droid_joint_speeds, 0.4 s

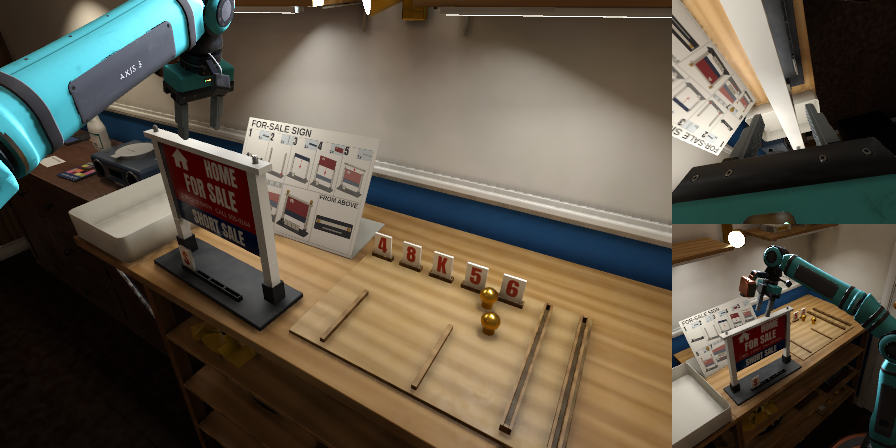R joints -17 0 74 20 100 -69, 597 238 369, 0 35 -94, -100 0 0, 58. Base. Camera 202 -448 600, 64 57 -52, 65 -76 -4

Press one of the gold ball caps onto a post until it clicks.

[0.40, -0.23, 0.24, -0.02, -0.09, 0.20, 0.47, 0.000, 0.000, 0.000]
